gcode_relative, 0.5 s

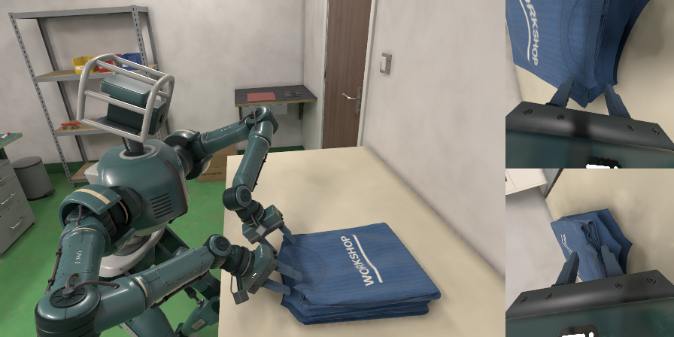R 519 -119 878, 76 33 -56, -51 -22 -83, 42. L 460 18 870, 52 23 -82, -76 -31 -57, 56. Base. Camera 654 -660 1467, -33 83 -44, 94 35 -6

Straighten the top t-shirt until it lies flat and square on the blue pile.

T1 G91 G1 X4.4 Y1.0 Z1.0
T2 G91 G1 X3.6 Y1.3 Z-0.2 A0.1 B-0.4 C0.0 S56.4
